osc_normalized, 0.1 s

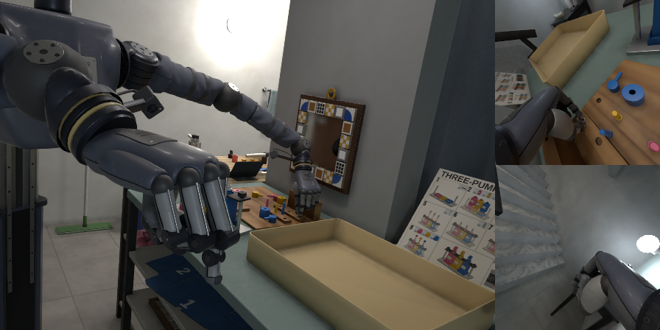R 688 -332 296, 43 1 -90, 90 -1 43, 0, tips 21 44 80, 18 47 124, 6 44 75, -10 40 66, -22 39 60. L 455 617 37, 0 0 -100, -67 74 0, 2, tips 15 -34 124, 16 -58 126, 7 -44 74, -10 -40 66, -22 -40 59. Base. Camera 839 -593 456, -43 88 -22, 88 46 12

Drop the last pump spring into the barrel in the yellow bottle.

[0.000, 0.000, 0.000, 0.000, 0.000, 0.000, 1.00, 0.000, 0.000, 0.000, 0.000, 0.000, 0.000, 0.000, 0.000, 0.000, 0.000, 0.000, 0.000, 0.000, 0.000, 0.000, 0.000, 0.000, 0.000, 0.000, 0.000, 0.000, 1.00, 0.001, -0.023, -0.001, 0.001, 0.012, -0.001, 0.000, 0.000, 0.000, 0.000, 0.000, 0.000, 0.001, 0.000, -0.007, 0.000, 0.000, 0.000]
